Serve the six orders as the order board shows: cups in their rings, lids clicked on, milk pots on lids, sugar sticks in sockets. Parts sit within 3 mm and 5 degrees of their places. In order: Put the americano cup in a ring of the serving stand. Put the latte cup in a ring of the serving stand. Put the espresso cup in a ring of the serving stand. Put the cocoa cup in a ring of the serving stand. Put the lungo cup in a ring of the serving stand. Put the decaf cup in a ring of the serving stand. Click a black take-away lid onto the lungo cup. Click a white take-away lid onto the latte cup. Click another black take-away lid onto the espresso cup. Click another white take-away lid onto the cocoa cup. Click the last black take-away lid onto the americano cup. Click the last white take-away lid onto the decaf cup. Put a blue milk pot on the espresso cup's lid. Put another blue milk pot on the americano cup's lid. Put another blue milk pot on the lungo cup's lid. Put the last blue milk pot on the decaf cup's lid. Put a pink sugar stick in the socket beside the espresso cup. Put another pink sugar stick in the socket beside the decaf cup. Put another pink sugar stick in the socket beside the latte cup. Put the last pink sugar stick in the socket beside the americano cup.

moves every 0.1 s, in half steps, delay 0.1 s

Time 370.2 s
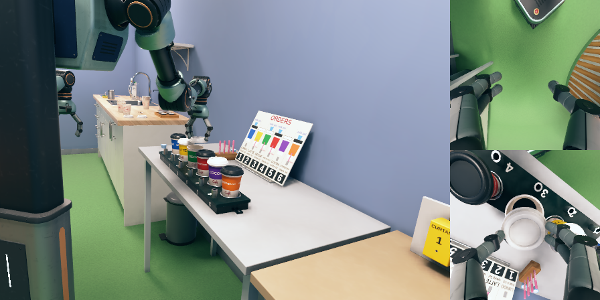C514 R476569584500600500411500546065t500458645i512541647m488540647e461519506 L332573571499600500420500439077t500548645i512454647m488454646e315535496

R491502480
R483506466
R485516469
R492520486
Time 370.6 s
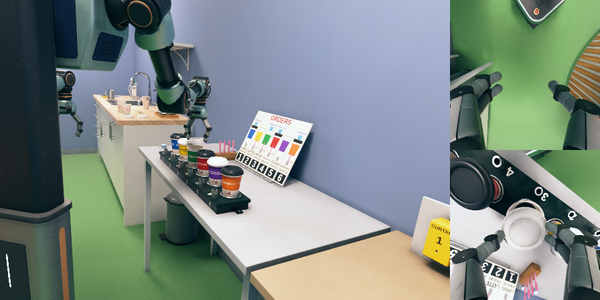C514 R474570581500600500411500546065t500458645i512541647m488540647e459522503 L332573571499600500420499439077t500548645i512454647m488454646e315535496

R498518496
R500506500
hold
hold
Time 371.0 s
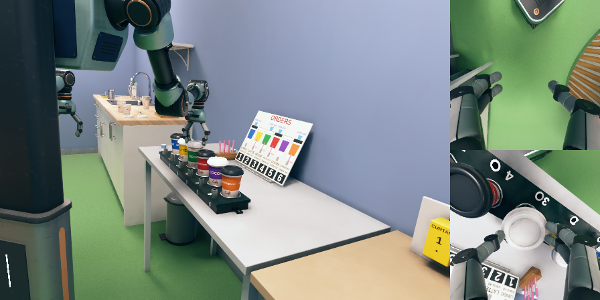C514 R473573579500600500411500546065t500458645i512541647m488540647e459523501 L332573571499600500420500439077t500548645i512454647m488454646e315535496

hold
hold
hold
R499498498
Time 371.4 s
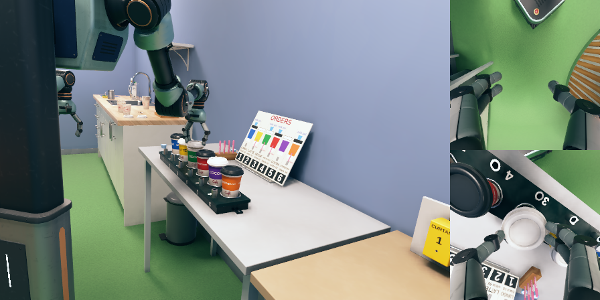C514 R473573579500600500411500546065t500458645i512541647m488540647e459524501 L332573571499600500420500439077t500548645i512454647m488454646e315535496

hold
hold
hold
R500504496
